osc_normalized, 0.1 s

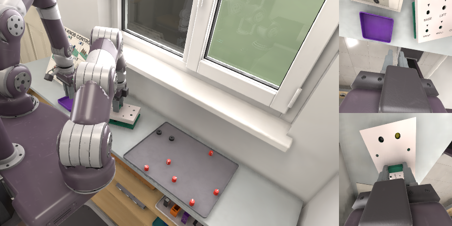R 447 130 816, 0 0 -100, -91 -42 0, 39. L 312 300 861, 0 0 -100, 0 -100 0, 18. Base. Camera -137 -519 1507, 66 41 -63, 60 -79 13

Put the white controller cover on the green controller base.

[-0.004, 0.001, -0.013, 0.000, 0.000, 0.000, 0.37, 0.000, 0.000, 0.000, 0.000, 0.000, 0.000, 0.61, 0.000, 0.000, 0.000]
